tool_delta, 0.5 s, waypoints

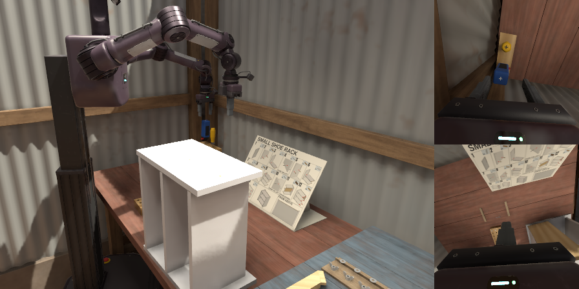R 56 290 1319, 0 100 0, 42 0 -91, 0. L -71 436 1952, 0 100 -1, -78 -1 -63, 70. Base. Camera 711, 0 31 95, 100 -1 0

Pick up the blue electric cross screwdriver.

R500501500500500500500 L481486526500500509500
